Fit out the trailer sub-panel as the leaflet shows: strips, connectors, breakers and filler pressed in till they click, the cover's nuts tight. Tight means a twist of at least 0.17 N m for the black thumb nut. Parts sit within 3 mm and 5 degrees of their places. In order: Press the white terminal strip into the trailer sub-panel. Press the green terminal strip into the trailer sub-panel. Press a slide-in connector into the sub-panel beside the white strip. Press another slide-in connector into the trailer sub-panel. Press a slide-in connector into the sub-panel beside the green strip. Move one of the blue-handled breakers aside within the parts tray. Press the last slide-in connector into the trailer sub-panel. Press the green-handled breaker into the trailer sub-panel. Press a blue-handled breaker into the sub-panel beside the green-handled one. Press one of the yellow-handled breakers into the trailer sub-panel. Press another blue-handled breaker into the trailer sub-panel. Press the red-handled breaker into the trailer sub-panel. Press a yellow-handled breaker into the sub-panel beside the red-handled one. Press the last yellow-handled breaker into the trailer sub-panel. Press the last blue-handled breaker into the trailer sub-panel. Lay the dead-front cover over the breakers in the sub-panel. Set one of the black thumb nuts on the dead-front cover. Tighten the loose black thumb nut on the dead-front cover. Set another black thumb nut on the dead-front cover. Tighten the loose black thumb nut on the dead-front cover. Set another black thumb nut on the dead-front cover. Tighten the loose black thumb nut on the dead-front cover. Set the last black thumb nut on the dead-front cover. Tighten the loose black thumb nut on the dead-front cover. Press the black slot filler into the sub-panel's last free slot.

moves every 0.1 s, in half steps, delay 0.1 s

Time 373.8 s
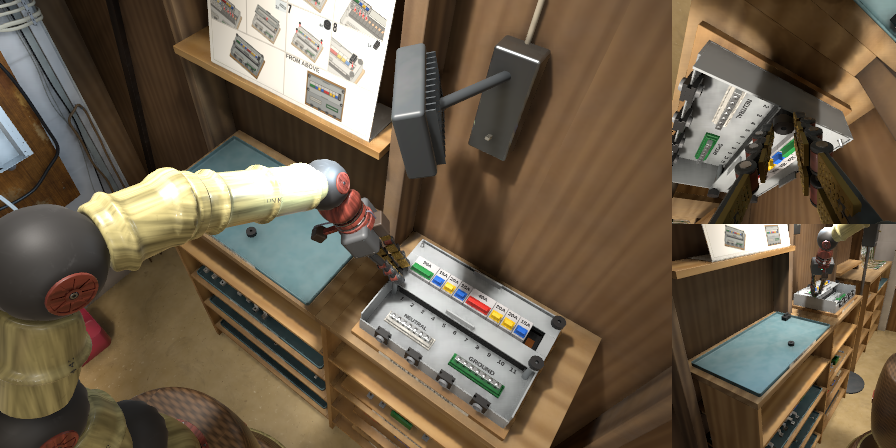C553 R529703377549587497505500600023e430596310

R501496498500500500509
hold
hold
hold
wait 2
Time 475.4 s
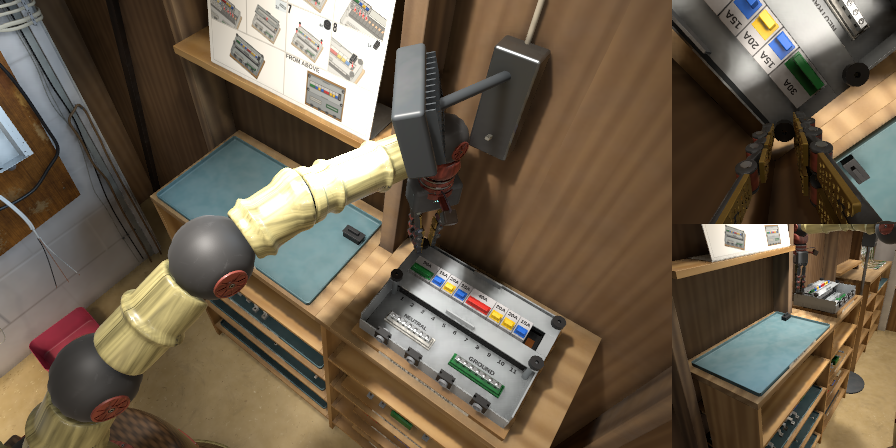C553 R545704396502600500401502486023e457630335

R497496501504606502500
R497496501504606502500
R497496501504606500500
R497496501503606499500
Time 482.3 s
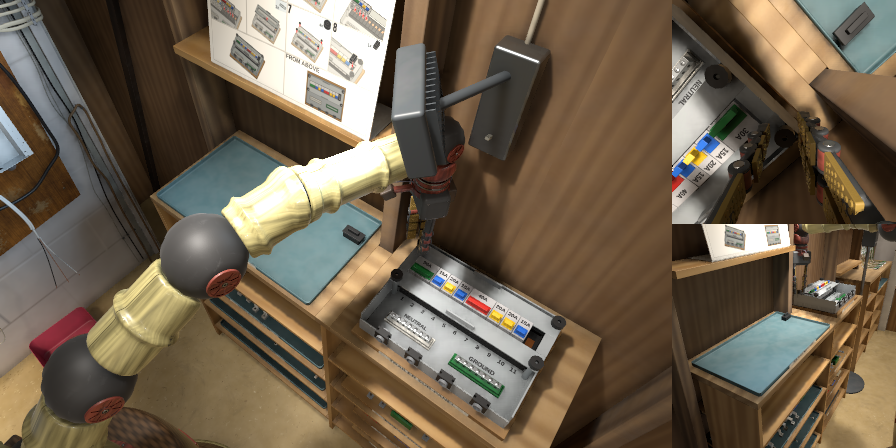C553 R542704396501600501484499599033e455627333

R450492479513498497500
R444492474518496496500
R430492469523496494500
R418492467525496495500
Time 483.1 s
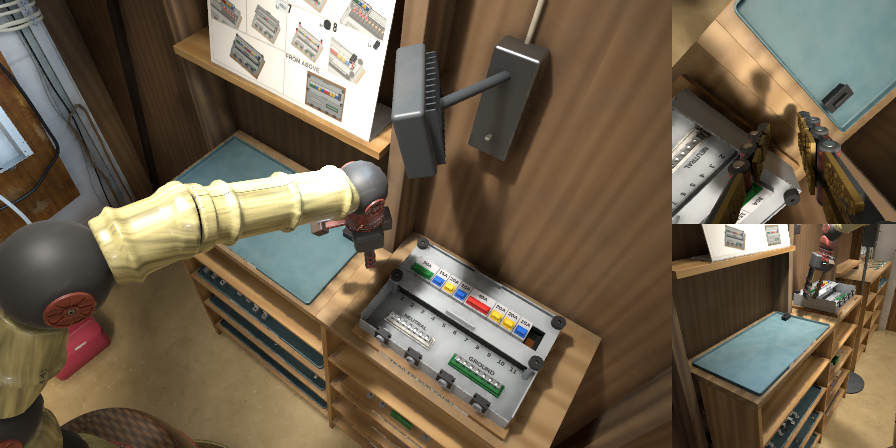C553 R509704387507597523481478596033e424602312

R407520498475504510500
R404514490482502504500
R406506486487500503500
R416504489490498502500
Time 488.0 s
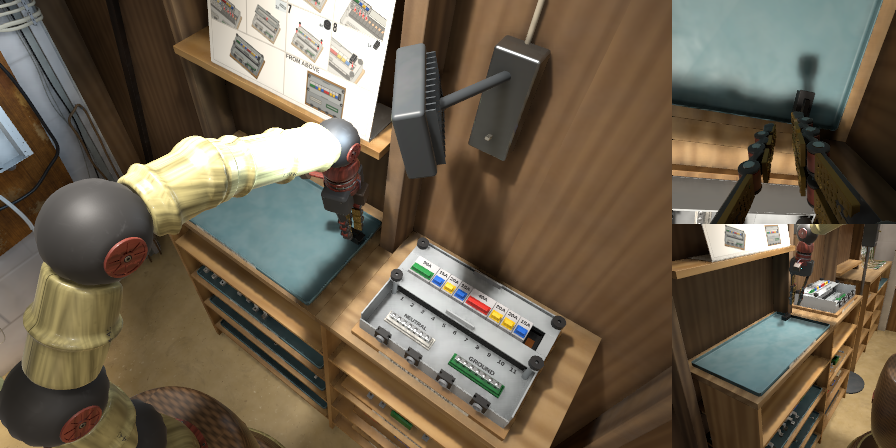C553 R506706406510599512540485590019e437599322

R509492513510526498500
R508492511507522499500
R505492507507516499500
R504494506505512498500
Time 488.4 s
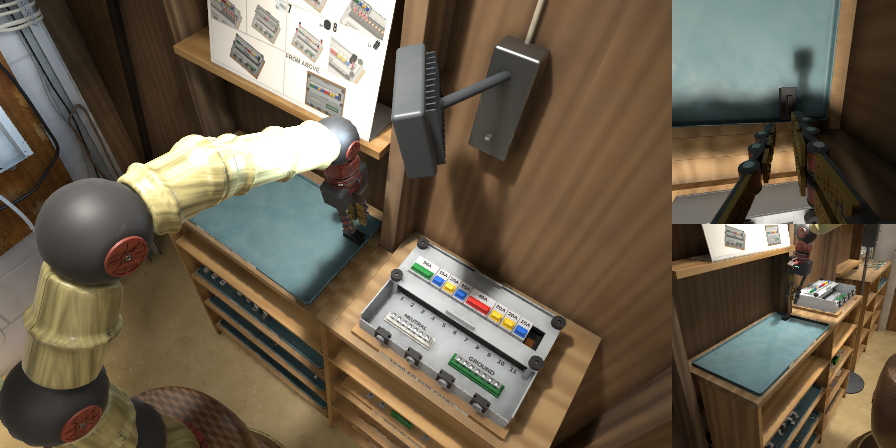C553 R508705409513598516556480580019e437599322

R503496504504508500500
R502496501502504501500
hold
hold
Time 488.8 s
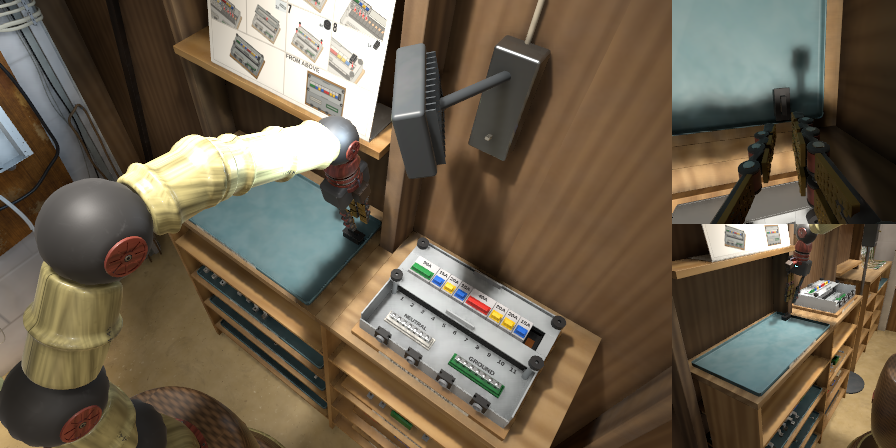C553 R509705411514598517560478577019e437599322

hold
R501510503
R502526505
R504540506500498500500
R504544506
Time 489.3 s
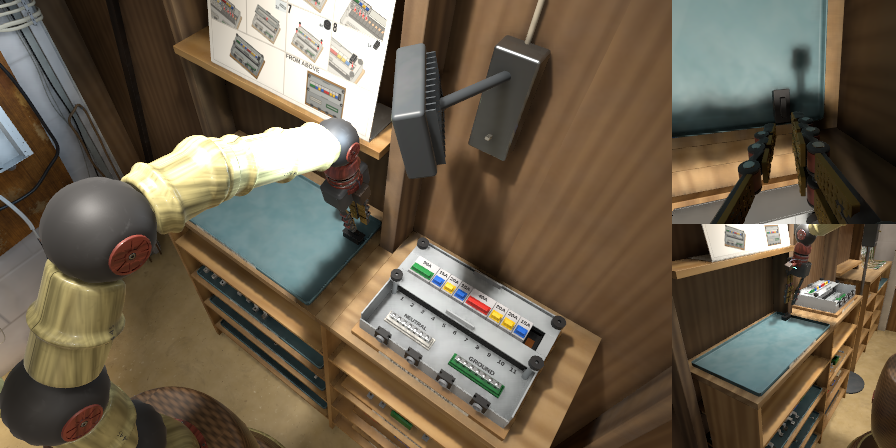C553 R509708411514598517560478577019e438600324

R504542506
R504536504
R504528502
R502518501
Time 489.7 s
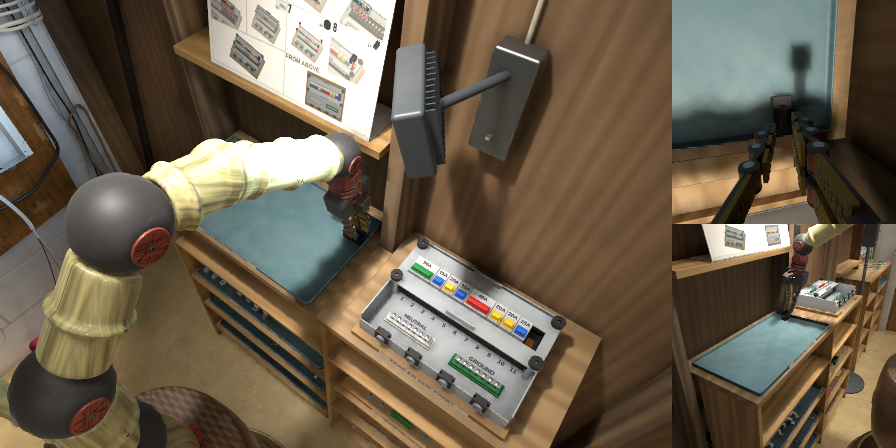C553 R510717413514598517559478577019e441603328

hold
R501498498
hold
hold
hold
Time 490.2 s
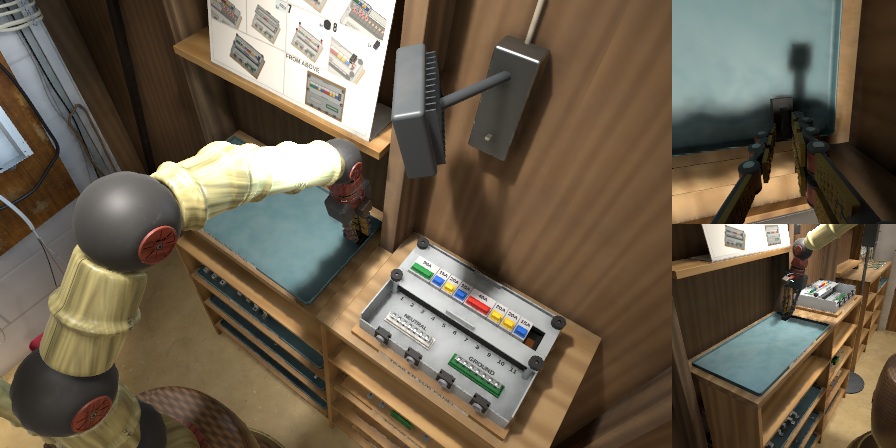C553 R510720413514598517559478577019e442604329

R501498498500500500481
hold
hold
hold
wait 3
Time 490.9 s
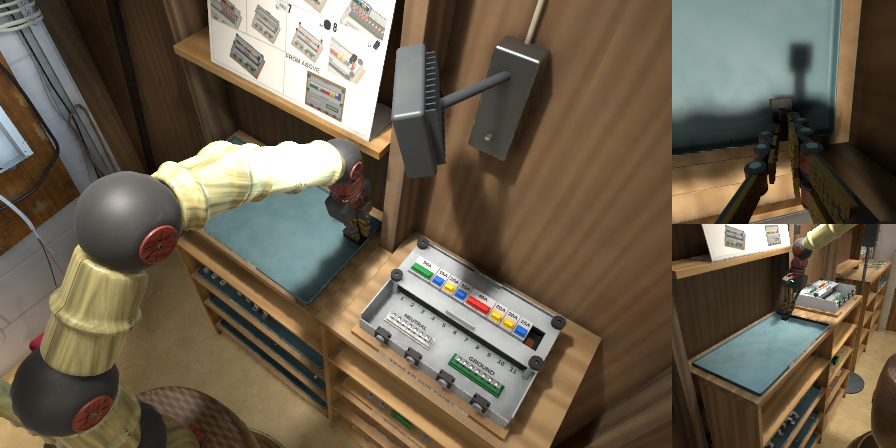C553 R510720414514598517559478577009e442604329

hold
R499496497
R498482495
R497468487503496499500
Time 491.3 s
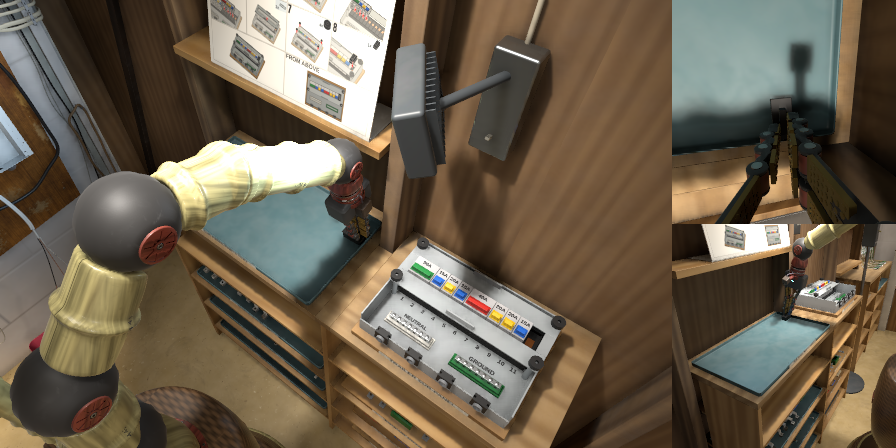C553 R510720413514598517559478577007e442604329

R497452471504490497500
R498444452504484496500
R505440433505476494500
R512440419506470492500
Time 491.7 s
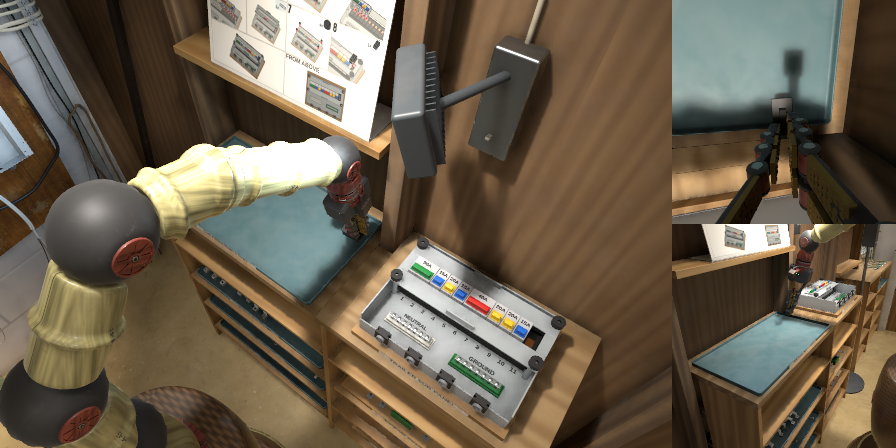C553 R510710406515596522551474582007e435598317

R522446412505468489500
R529452412504468488500
R539460414501466489500
R547464416497466487500
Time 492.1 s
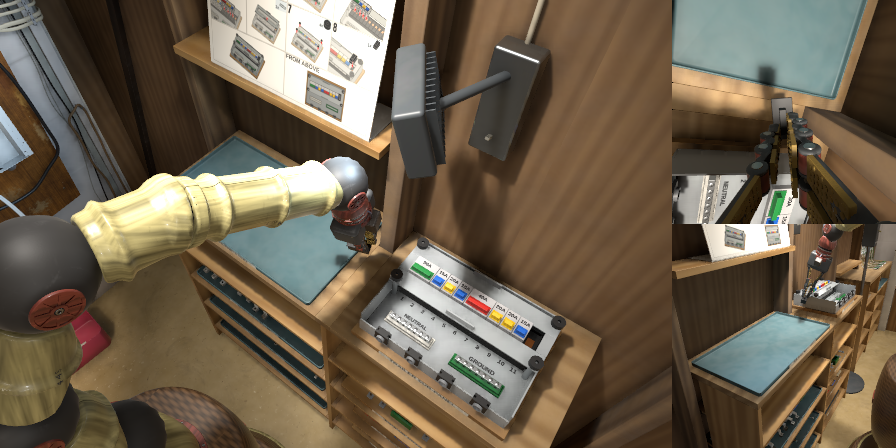C553 R515699388516594530527466590007e427595304

R556472421496466487500
R563474424495466488500
R572478429492466489500
R578480434489466490500
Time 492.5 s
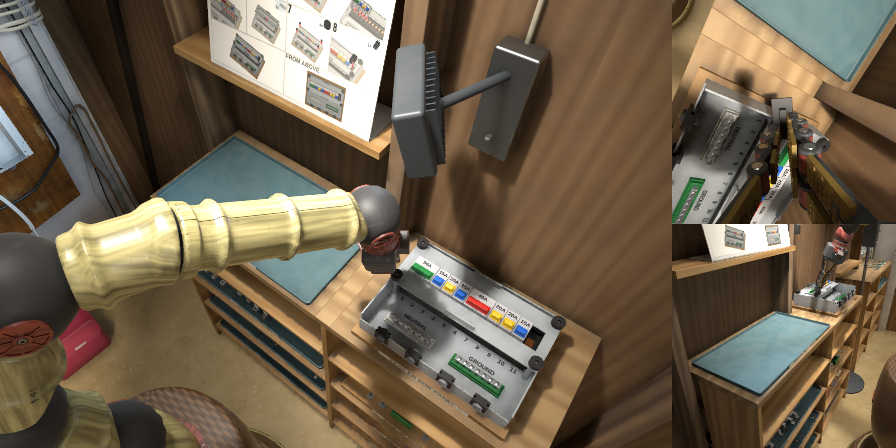C553 R527693371516593533500466594007e429595302

R582484440487466491500
R585484447486468493500
R589488453483468494500
R590488456483468494500
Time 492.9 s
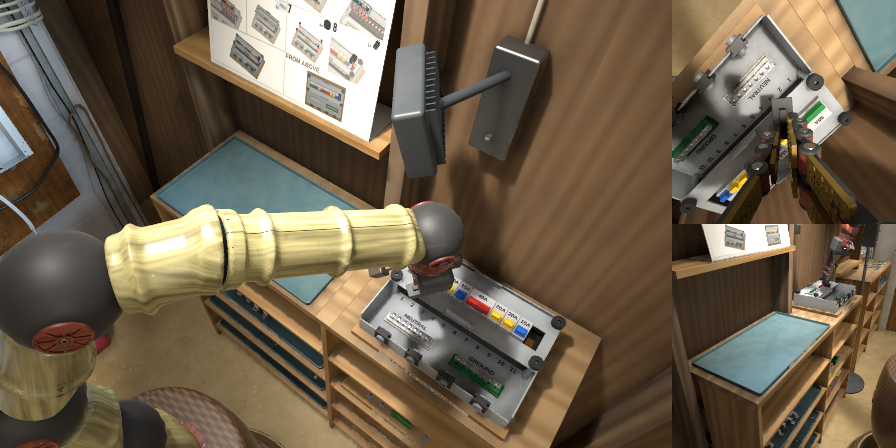C553 R543690360514595530477474594007e438596304

R590490460484468496500
R590490465484466496500
R590494467483466498500
R589496471485468499500
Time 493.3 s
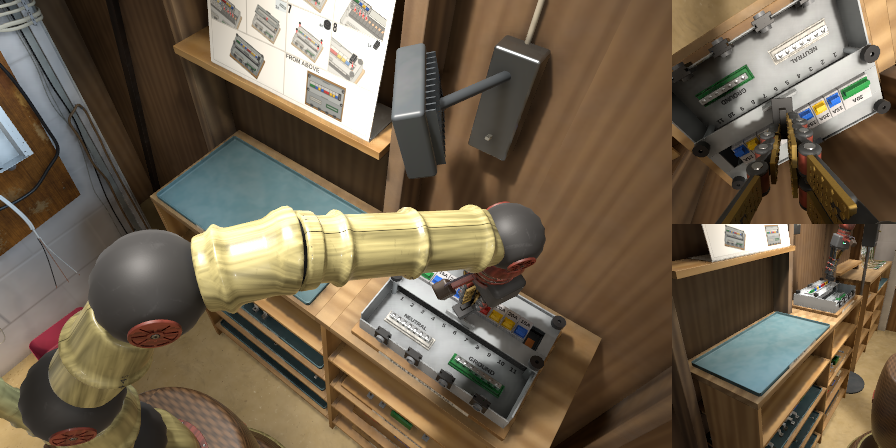C553 R563688351509597521453485587007e457601307

R586500476484468501500
R581504482485470504500
R570514490487472504500
R557520498489476504500
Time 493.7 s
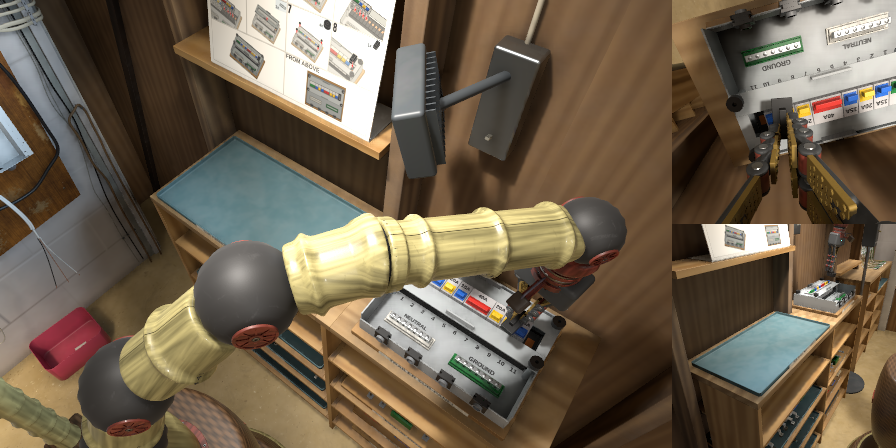C553 R584689345502599510432494573007e483615312

R543524504489480504500
R529528508491484504500
R517528506495490502500
R507522504497494501500
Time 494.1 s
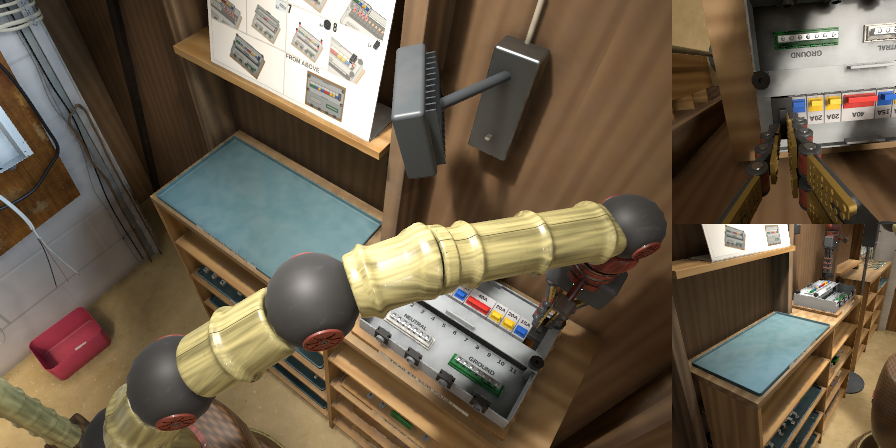C553 R593696346497600503422495563007e494625316

R501506503
hold
hold
R496498498
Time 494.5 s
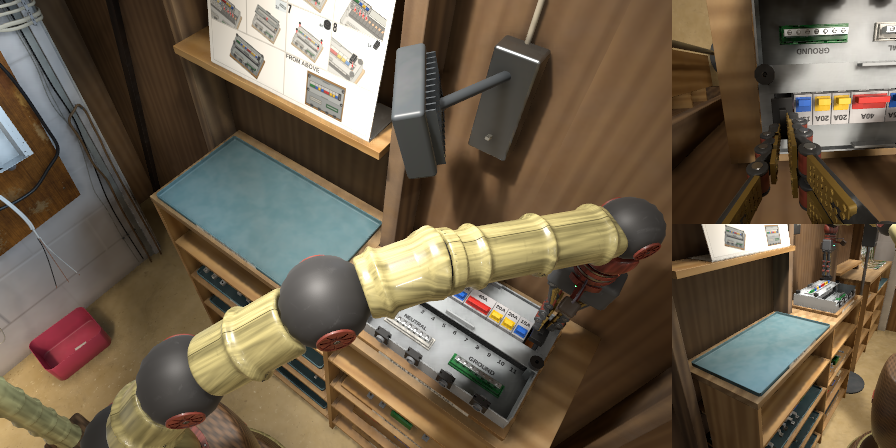C553 R594698346497600502421496561007e494626317

hold
R496498498504500497500
R495500497507502495500
R491500495510502494500
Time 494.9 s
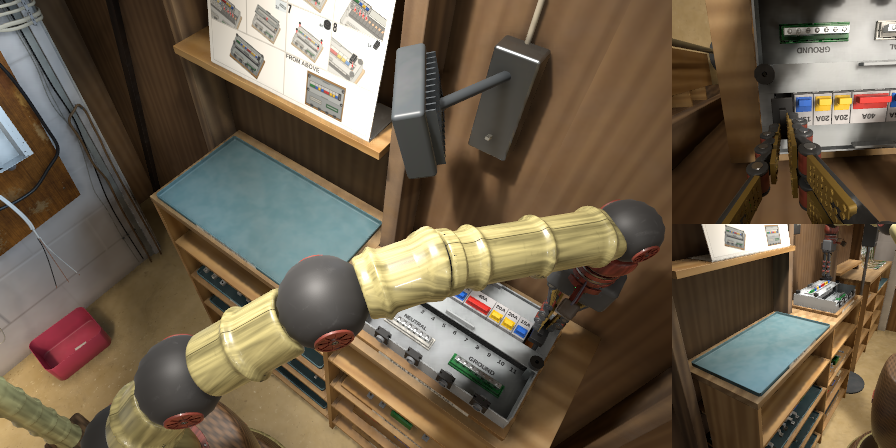C553 R594698346498600505422495562007e493625316

R489500495511502492500
R492500498510502494500
R495500497506502496500
R498504499
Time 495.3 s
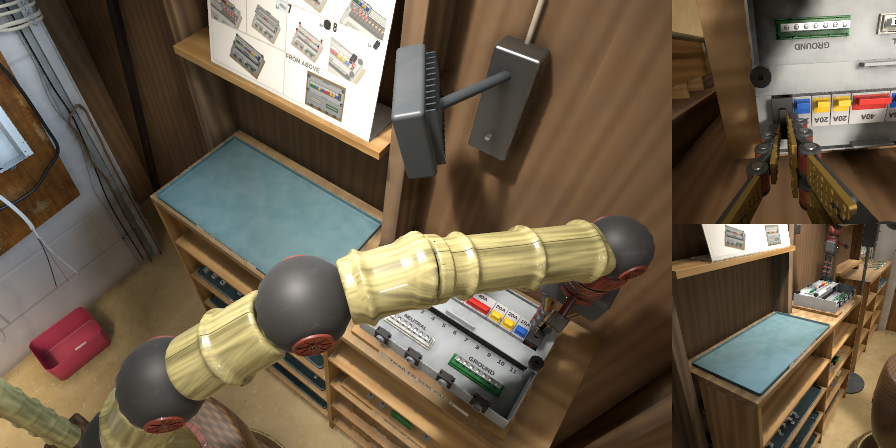C553 R593699345502599512422495563007e489621313

R498504499501500498500
R496504500
R495500497
R493500496
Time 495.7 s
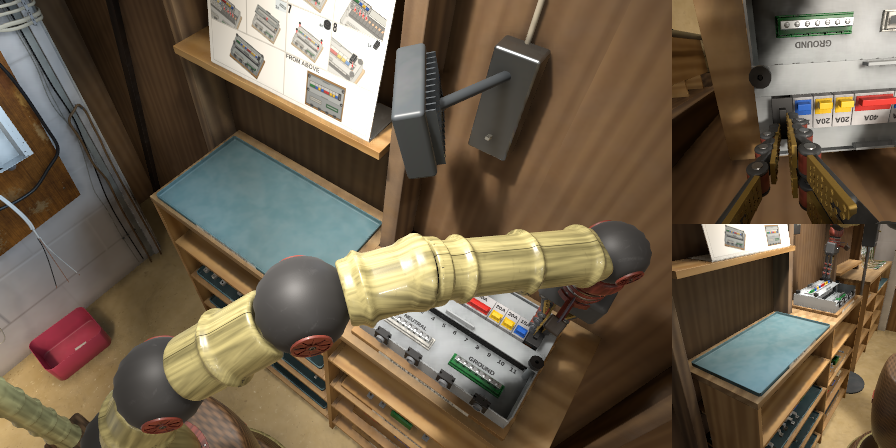C553 R593701345503599512422495563007e488621313

R494498495
R496498498496500504500
R498500499490500506500
R499504502489500508500
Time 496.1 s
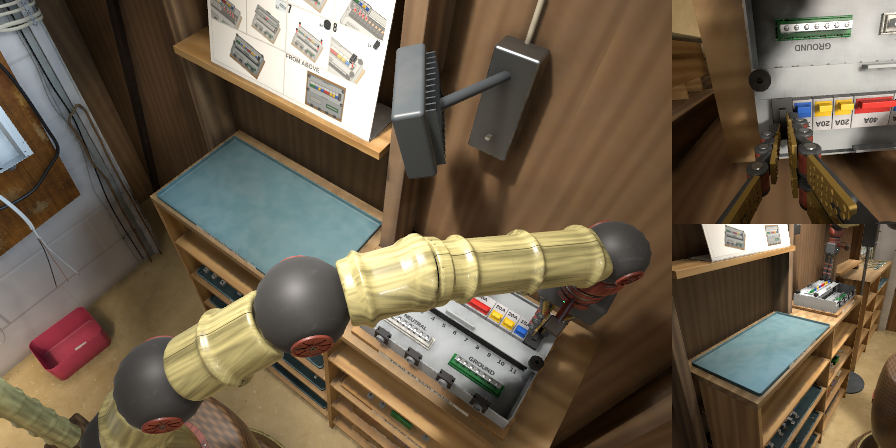C553 R593701345501600509422495563007e490622314

R499506502489500508500
R499508502
R497510501
R497506501
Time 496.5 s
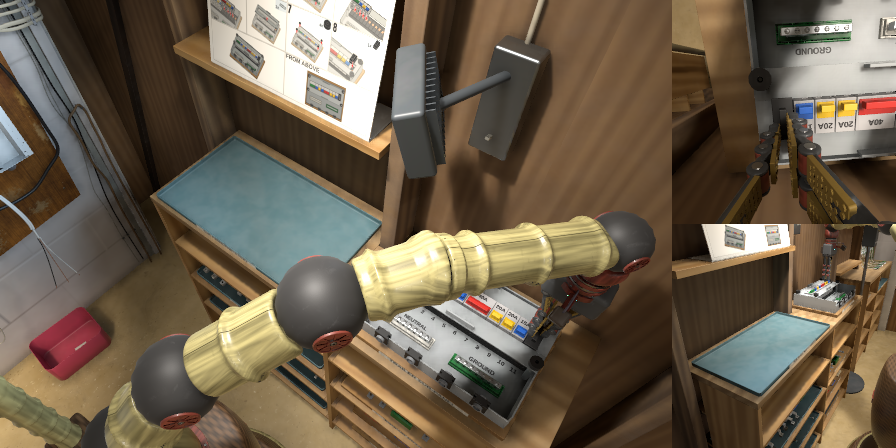C553 R593704346497600504423495563007e493626316

R497506501
R497514501
R497518501
R497522501
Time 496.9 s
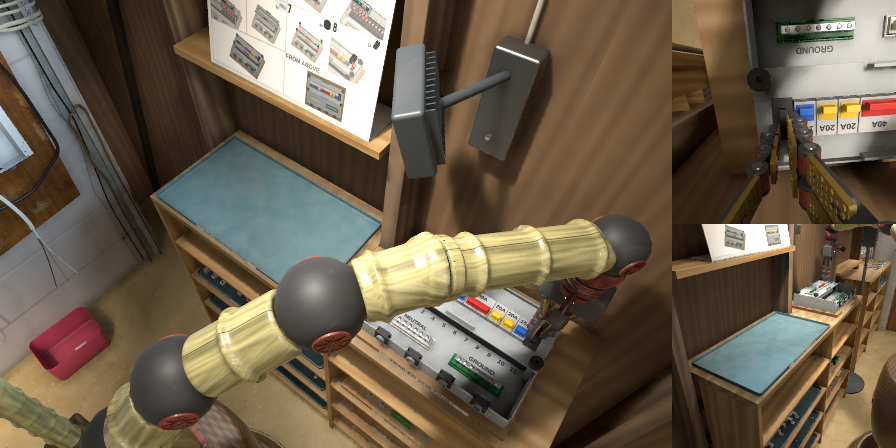C553 R593705346497600504423495563007e494626316

R498528499
hold
hold
R498518499
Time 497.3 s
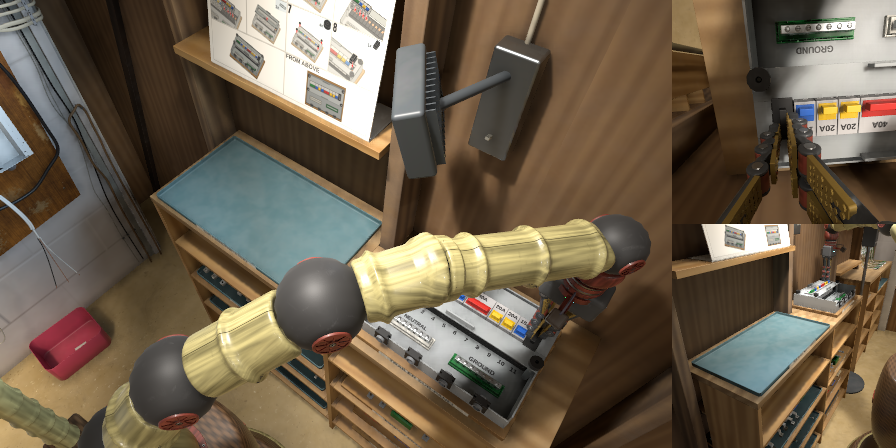C553 R593705346497600504423495563007e495627317

R498508499
R496498498
R496490498
R496488498
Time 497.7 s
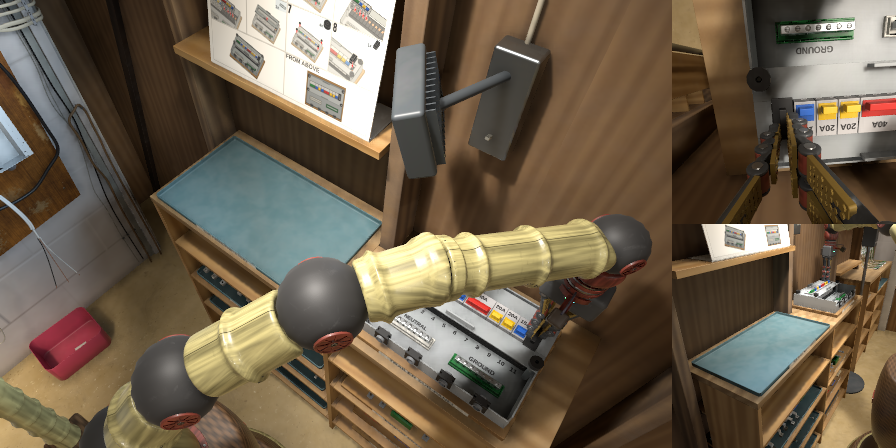C553 R593705346496600503423495563007e494627317

hold
hold
R496488498500500500510
hold
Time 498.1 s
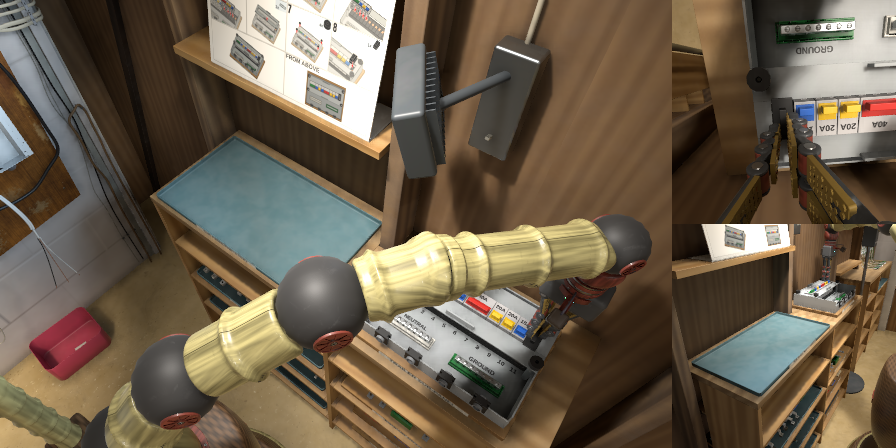C553 R593705346496600503423495563007e494626316

hold
hold
hold
R497500501
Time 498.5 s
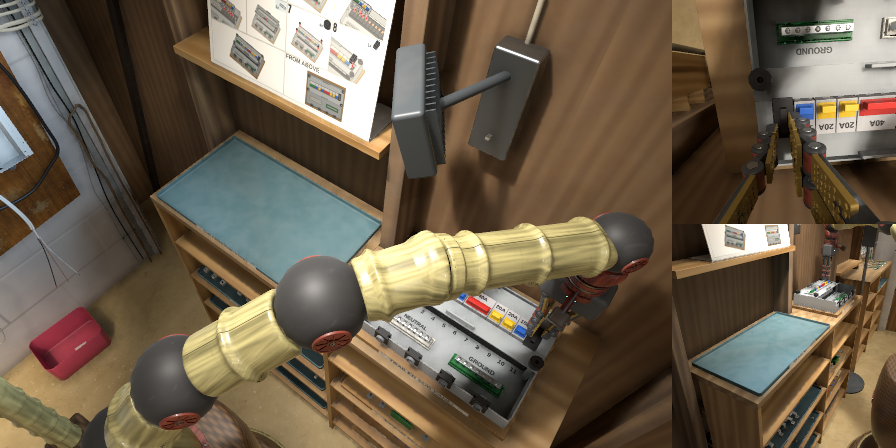C553 R593704346497600504423495563016e493626316

R502496505
R507484513
R507472513
R503462504
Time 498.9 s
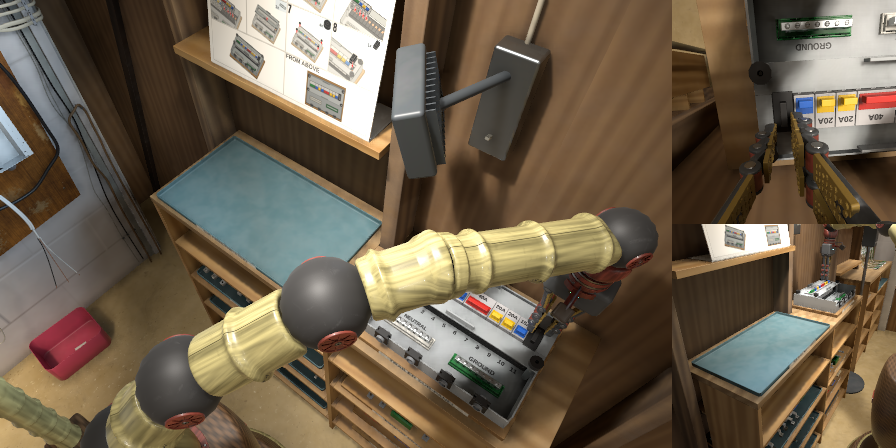C553 R595701348496600503423495563017e495628317

R499462497501500498500
R497468496
R496480498
R498490499
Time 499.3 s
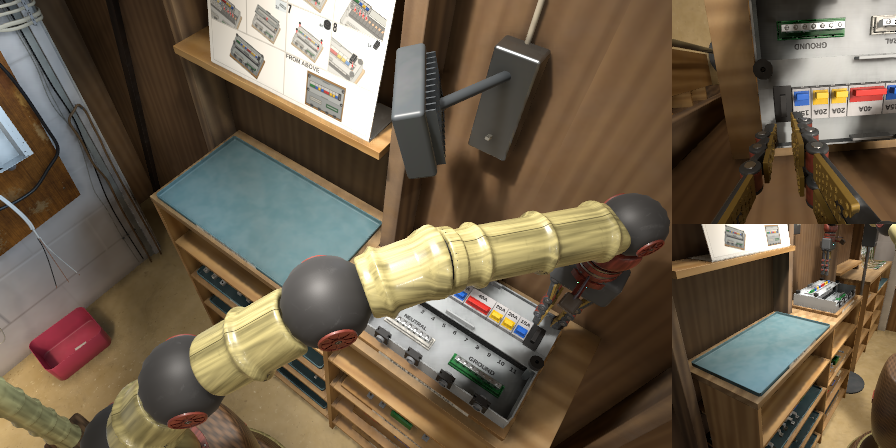C553 R595695347497600504422495563017e495627317

hold
hold
hold
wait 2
R496496500
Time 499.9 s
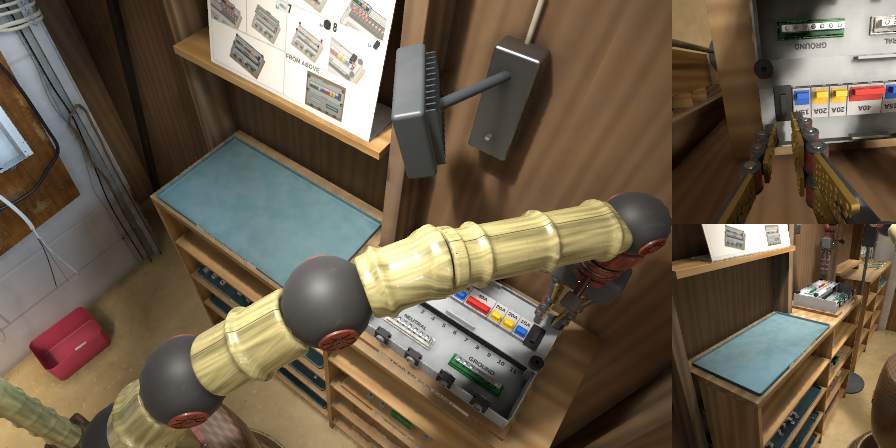C553 R595695347497600504422495563017e495627317

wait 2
R496496500
hold
R495494497500500500540
R490488488498500499540
R480480477498500499540
R472470463499500497540
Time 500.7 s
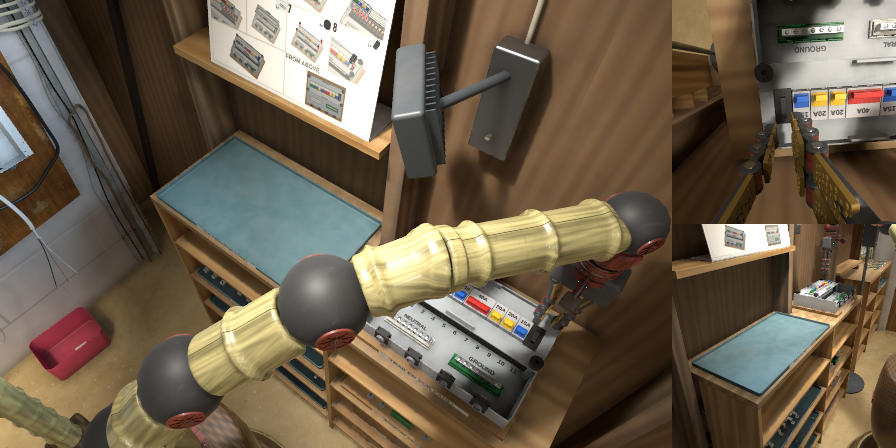C553 R593694345497600503422496563017e493624316

R464464452499500497540
R456456442498500499540
R450456434498500499500
R452458435
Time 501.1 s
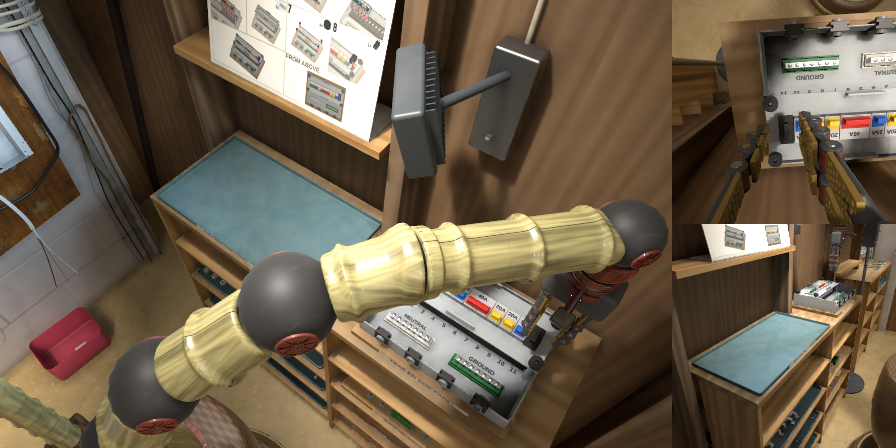C553 R584686333499600502422498563044e482614310

R457462443498500499500
R464470452
R470476462497500501500
R479480471
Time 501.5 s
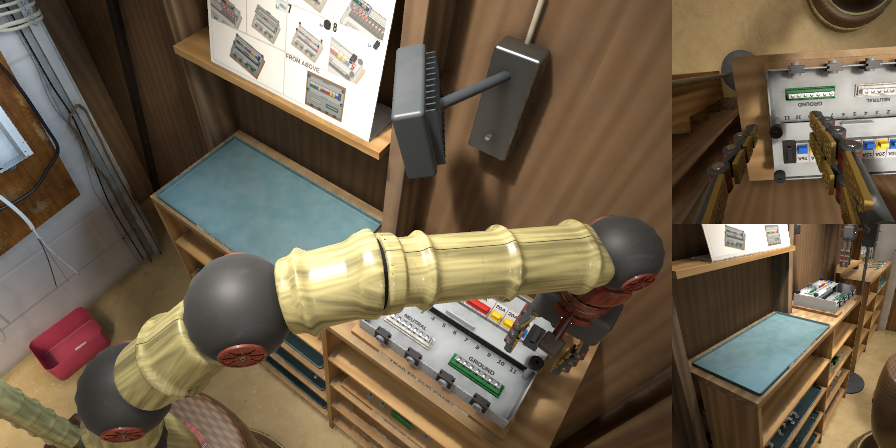C553 R577680323500600502422499563060e473607305

R483484480498500499500
R490490488
hold
hold
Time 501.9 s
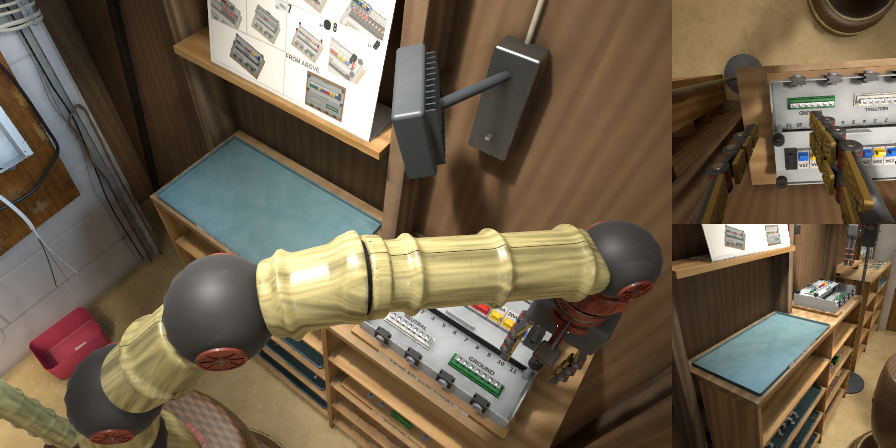C553 R575678320500600501422500563060e470606304

hold
R496496500
hold
hold
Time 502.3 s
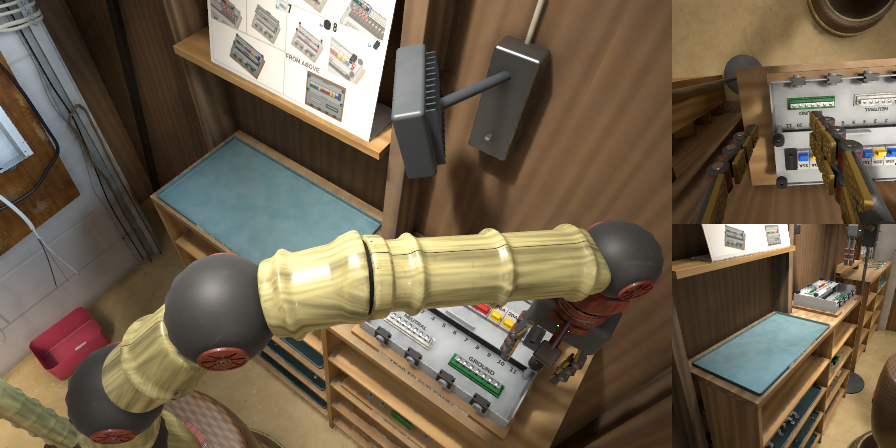C553 R575678320500600501422499563060e471606304

hold
hold
hold
hold
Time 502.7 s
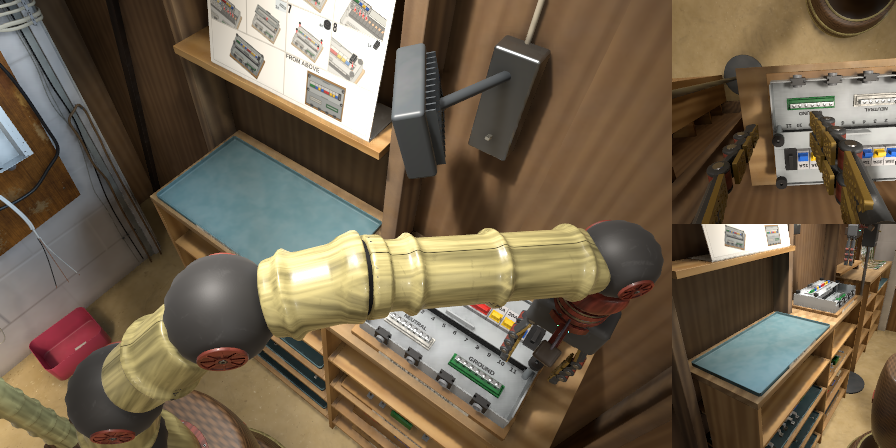C553 R575678320500600501422499563060e470606304

hold
hold
hold
hold
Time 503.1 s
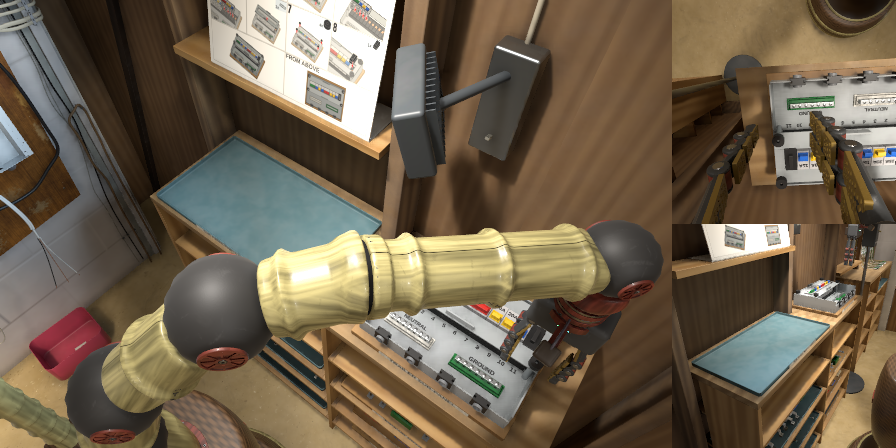C553 R575678320500600501422499563060e470606304

done
